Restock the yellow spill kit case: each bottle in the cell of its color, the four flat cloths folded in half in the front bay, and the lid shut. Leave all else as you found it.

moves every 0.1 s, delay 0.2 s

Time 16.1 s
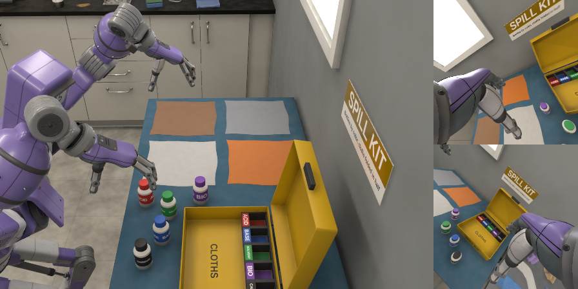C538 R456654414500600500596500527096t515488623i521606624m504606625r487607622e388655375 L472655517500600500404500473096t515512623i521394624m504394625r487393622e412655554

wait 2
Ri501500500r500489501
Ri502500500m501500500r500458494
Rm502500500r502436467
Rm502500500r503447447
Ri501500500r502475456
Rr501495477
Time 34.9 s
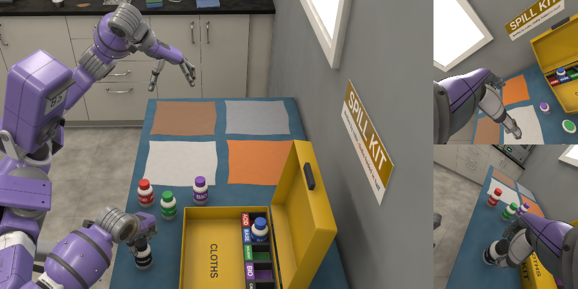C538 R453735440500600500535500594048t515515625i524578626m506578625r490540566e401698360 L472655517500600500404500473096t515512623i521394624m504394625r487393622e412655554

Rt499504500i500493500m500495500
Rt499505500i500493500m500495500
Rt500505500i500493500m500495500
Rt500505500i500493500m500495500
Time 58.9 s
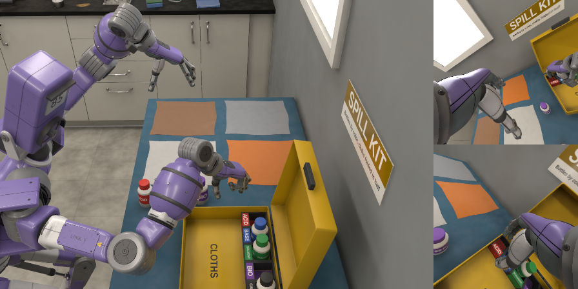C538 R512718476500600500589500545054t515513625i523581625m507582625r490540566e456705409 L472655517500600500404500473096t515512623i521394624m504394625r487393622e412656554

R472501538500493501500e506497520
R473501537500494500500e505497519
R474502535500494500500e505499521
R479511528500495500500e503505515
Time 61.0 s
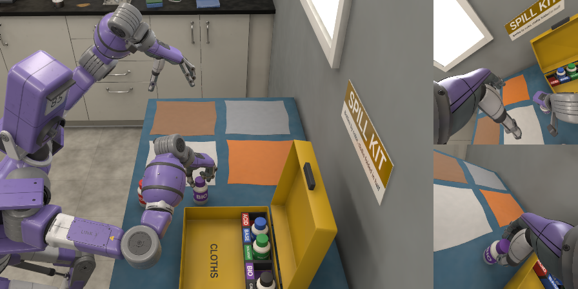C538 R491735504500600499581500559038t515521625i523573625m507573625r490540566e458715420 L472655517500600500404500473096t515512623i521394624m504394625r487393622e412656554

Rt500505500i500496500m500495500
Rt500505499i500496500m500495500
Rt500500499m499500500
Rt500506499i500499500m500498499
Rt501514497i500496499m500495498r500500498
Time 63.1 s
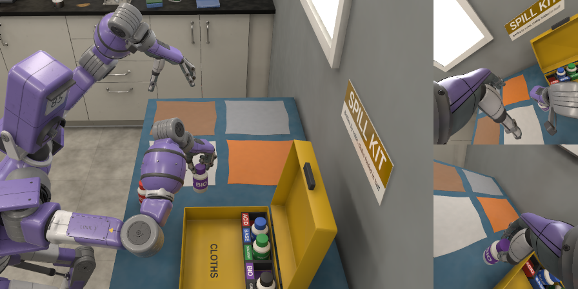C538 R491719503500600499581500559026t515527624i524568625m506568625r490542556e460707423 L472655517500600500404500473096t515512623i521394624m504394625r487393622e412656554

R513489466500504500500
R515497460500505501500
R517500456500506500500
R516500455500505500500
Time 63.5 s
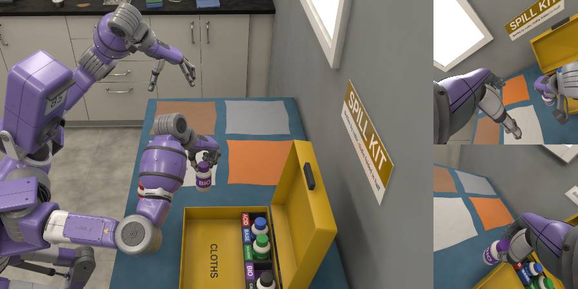C538 R495711493500600499583500555026t515527624i524568625m506568625r490542556e459702418 L472655517500600500404500473096t515512623i521394624m504394625r487393622e412656554

R516500455500505500500
R516500456500505500500
R517500457500505500500e488500474
R517500455500505500500e487498474
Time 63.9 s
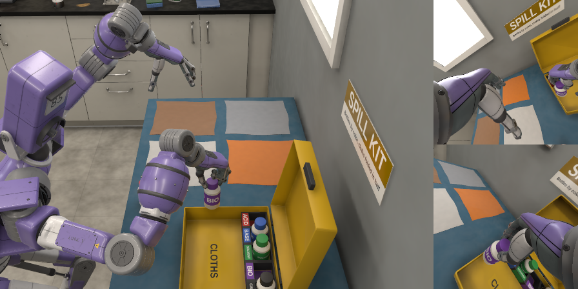C538 R502711474500600500587500549026t515527624i524568625m506568625r490542556e455704406 L472655517500600500404500473096t515512623i521394624m504394625r487393622e412656554

R516500455500506500500
R516499456500506500500
R516499457500505500500
R517500456500505500500
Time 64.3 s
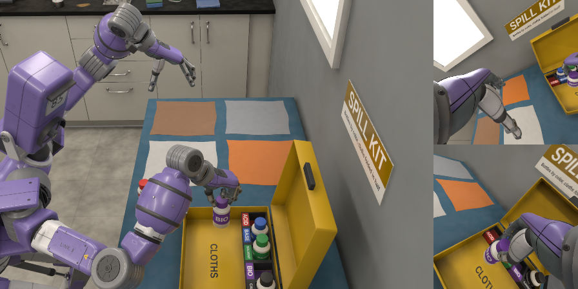C538 R509711456500600500591500542026t515527624i524568625m506568625r490542556e450704396 L472655517500600500404500473096t515512623i521394624m504394625r487393622e412656554

R517500457500505500500
R520501460499505500500
R526501467499505500500
R532502476500505499500
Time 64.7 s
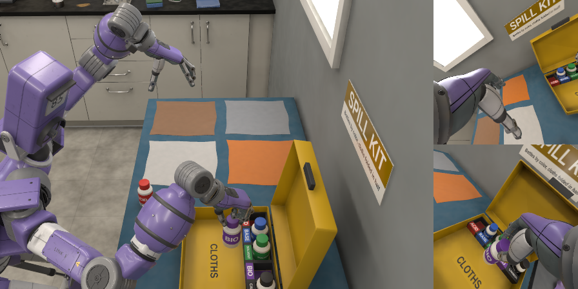C538 R516711438499600501594501535026t515527624i524568625m506568625r490542556e446704390 L472655517500600500404500473096t515512623i521394624m504394625r487393622e412656554

R538504484500504499500
R539507489499503499500
R530513494499502500500
R520520496500502500500
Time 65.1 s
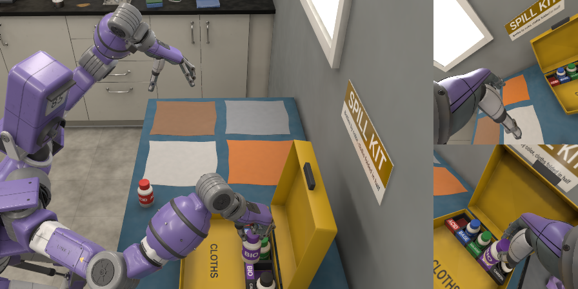C538 R530713429499600501595501530026t515527624i524568625m506568625r490542556e448703393 L472655517500600500404500473096t515512623i521394624m504394625r487393622e412656554

R510521498e499508500
R504519500e497507495
R500511501t500520494i499489497r500501500
hold
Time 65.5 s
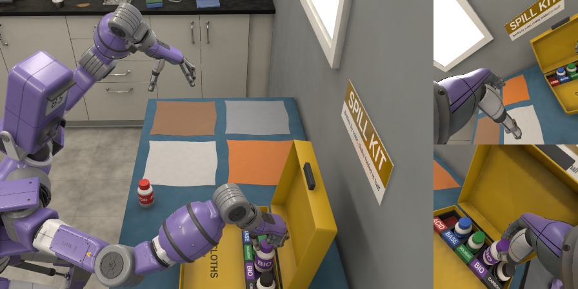C538 R537720427499600500596501528026t515527624i524568625m506568625r490542556e451704398 L472655517500600500404500473096t515512623i521394624m504394625r487393622e412656554

R500499500
hold
hold
R500502501500500499500
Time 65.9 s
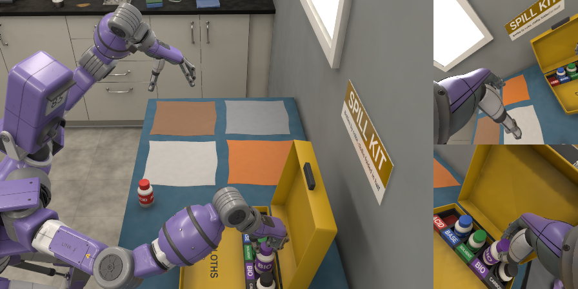C538 R537722427499600500596501528026t514527624i524568625m506568625r490543556e451705397 L472655517500600500404500473096t515512623i521394624m504394625r487393622e412656554

R499504501
R499506501
R500505500
R500506500
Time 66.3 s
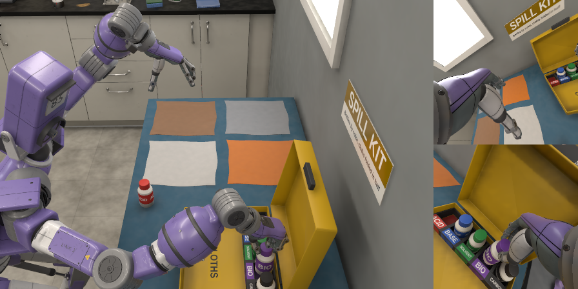C538 R537724428500600500596500528026t514527624i524568625m506568625r490543556e450705397 L472655517500600500404500473096t515512623i521394624m504394625r487393622e412656554

R500506500
R500506500
R500506500
R500506500
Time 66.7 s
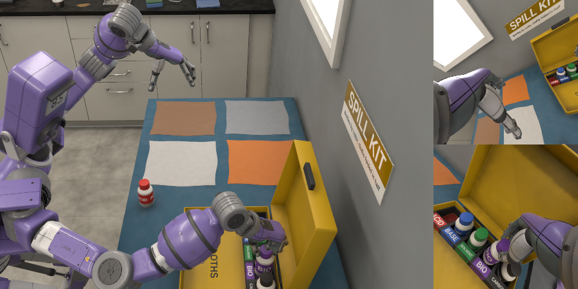C538 R537726428500600500596500528026t514527624i524568625m506568625r490543556e450707396 L472655517500600500404500473096t515512623i521394624m504394625r487393622e412656554

R500506500
R500505500
R500506500t502520495i498489497
R500506500
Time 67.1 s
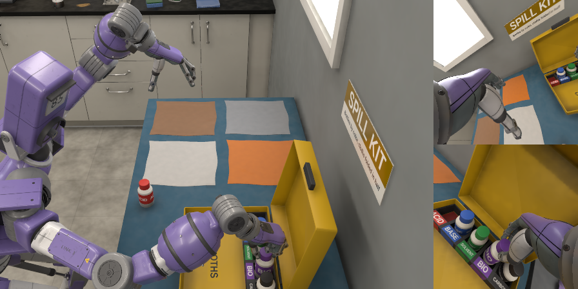C538 R537729428500600500596500528026t514527624i524568625m506568625r490543556e450708395 L472655517500600500404500473096t515512623i521394624m504394625r487393622e412656554

R500506500
R500505500
R500506500
R500506500
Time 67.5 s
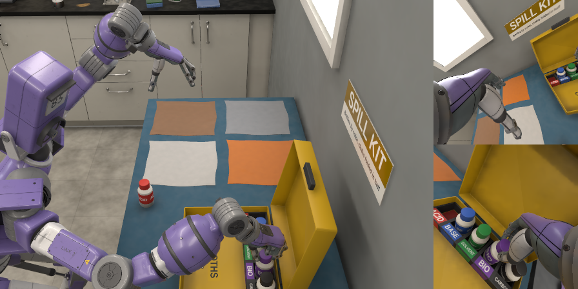C538 R537731428500600500596500528026t514526625i524568625m506567625r490543556e449709395 L472655517500600500404500473096t515512623i521394624m504394625r487393622e412656554

R500506500
R500505500
R500505500
R500504500t503521494
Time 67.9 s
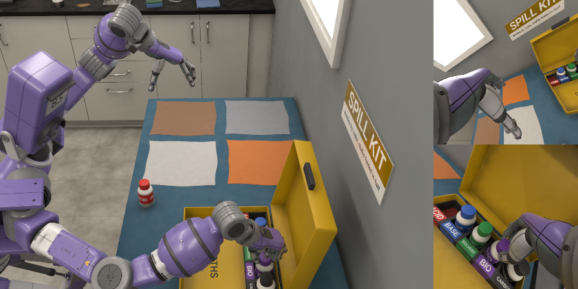C538 R537734428500600500596500528026t515526625i524568625m506567625r490543556e449711395 L472655517500600500404500473096t515512623i521394624m504394625r487393622e412656554

R500500500
hold
hold
hold
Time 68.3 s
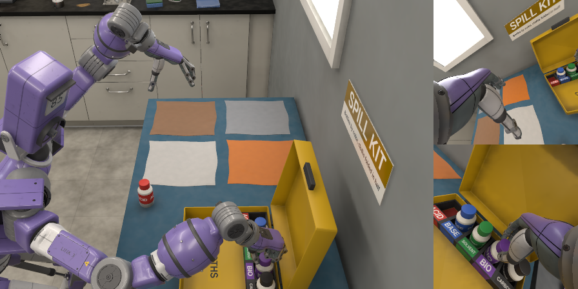C538 R537734428500600500596500528026t515526625i524568625m506567625r490543556e449711394 L472655517500600500404500473096t515512623i521394624m504394625r487393622e412656554

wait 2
Rt502519494i498490497m500490496
Rt501509498i499496499m500496499
Rt500499500i500501500m500501500
Rt500499500
Rt500498500i500502500m500502500
Rt500498500i500502500m500502500
Rt500497500i500504500m500504500
Rt500491500i500509500m500509500r500498504
Rt500492500i500507500m500507500r500499505
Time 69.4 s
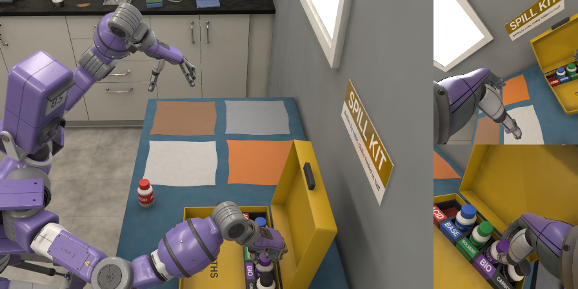C538 R537734428500600500596500528032t515524625i524570625m506570625r490543556e449711395 L472655517500600500404500473096t515512623i521394624m504394625r487393622e412656554

Rt500495500i500504500r500499506
Rr500499506
Rr500499505
hold
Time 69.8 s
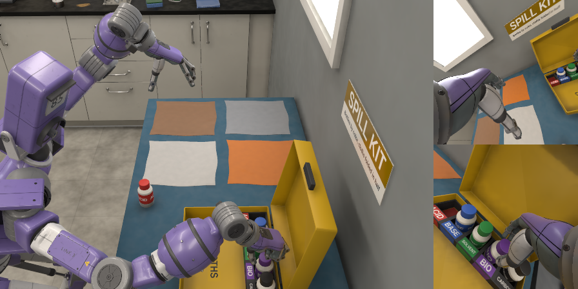C538 R537734428500600500596500528047t515516625i524578625m506578625r490542560e449711395 L472655517500600500404500473096t515512623i521394624m504394625r487393622e412656554

hold
R500493500t500499500i500501500m500501500r500500501
R499484500t500496500i500504500m500504500
R499473501
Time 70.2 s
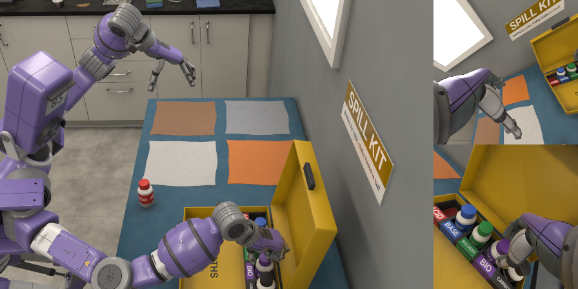C538 R537734428500600500596500528047t515516625i524578625m506578625r490541565e449711395 L472655517500600500404500473096t515512623i521394624m504394625r487393622e412656554

R498468501
R492469506500498500500
R485475513499496500500
R476485520499494500500
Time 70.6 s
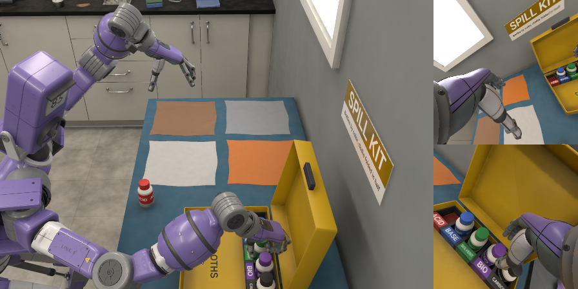C538 R537725428500600500596500528054t515512625i524581625m506581625r490541566e450707396 L472655517500600500404500473096t515512623i521394624m504394625r487393622e412656554

R469493526500492500500
R463499529501491501500
R462500530500491501500e492503488
R462501530500491501500
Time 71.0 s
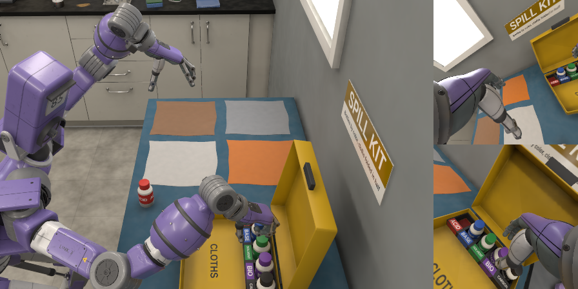C538 R528717435501600500594499535055t515512625i524581625m506581625r490541566e449706394 L472655517500600500404500473096t515512623i521394624m504394625r487393622e412656554

R463501530500491501500
R463501530501491501500
R463501530501491501500
R464500530500491500500
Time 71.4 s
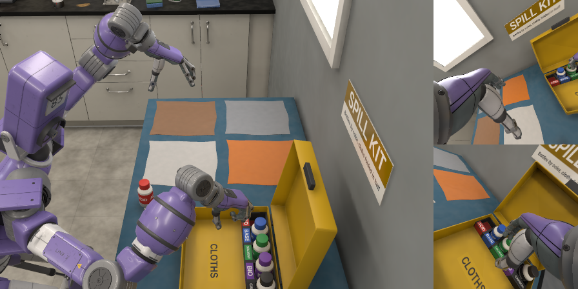C538 R512717447501600499589500546055t515512625i524581625m506581625r490541566e446707390 L472655517500600500404500473096t515512623i521394624m504394625r487393622e412656554

R464500530500491500500
R463500530500491501500
R462500530500491501500
R464500530500491501500e505497507
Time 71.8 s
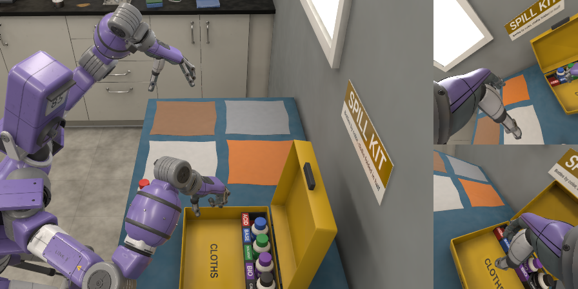C538 R497718459501600499582499557055t515512625i524581625m506582625r490541566e446709390 L472655517500600500404500473096t515512623i521394624m504394625r487393622e412656554

R465500529501491501500
R463500530501491501500
R463500530500491500500
R464500530500491500500
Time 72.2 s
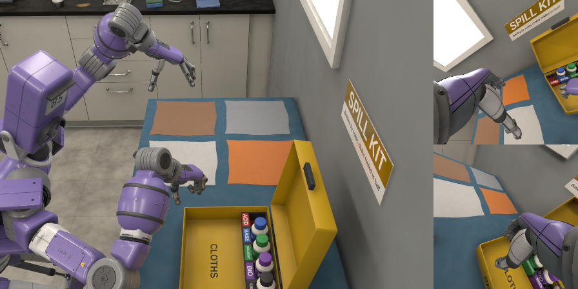C538 R482718471500600500574500567055t515512625i524581625m506582625r490541566e448708393 L472655517500600500404500473096t515512623i521394624m504394625r487393622e412656554

R463500530500491501500
R463500530500491501500
R464500529500491500500
R464501529500491500500
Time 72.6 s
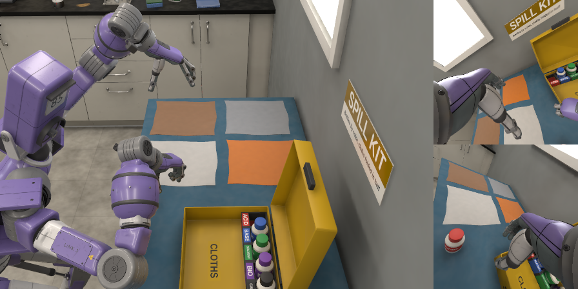C538 R467718484500600500565500576055t515512625i524581625m506582625r490541566e452708400 L472655517500600500404500473096t515512623i521394624m504394625r487393622e412656554

R466503527500492501500
R472512523500493501500
R480521516501495500500
R489531509e499514501
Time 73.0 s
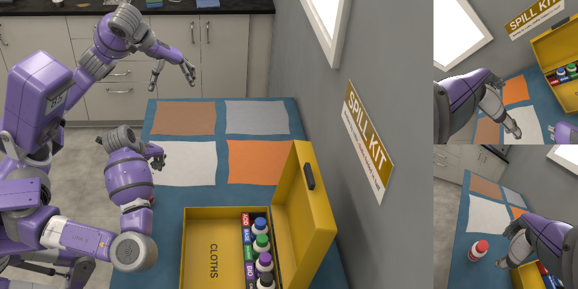C538 R452718495500600499555500583055t515512625i524581625m506582625r490541566e457707412 L472655517500600500404500473096t515512623i521394624m504394625r487393622e412656554

R496533503e497518494
R500529500e496518493
R501522500
R501512500
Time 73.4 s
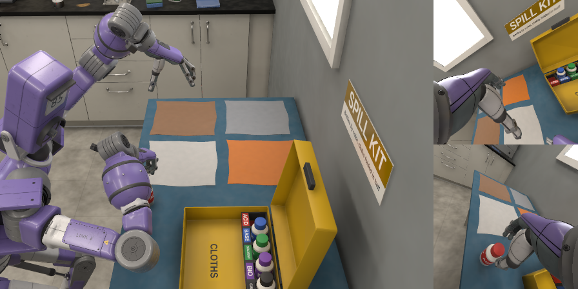C538 R446729500500600500552500586055t515512625i524581625m506582625r490541566e457712414 L472655517500600500404500473096t515512623i521394624m504394625r487393622e412656554

R500505500
hold
hold
Rt500503500i500497500m500497500
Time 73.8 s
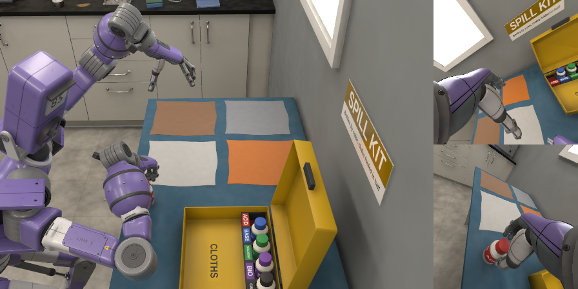C538 R446735500500600500552500586055t515512625i524581625m506582625r490541566e456716412 L472655517500600500404500473096t515512623i521394624m504394625r487393622e412656554

Rt500506500i500495500m500495500
Ri500495500m500495500
Rt500505500i500495500m500495500
Rt500505500i500495500m500495500
Ri500495500m500495500
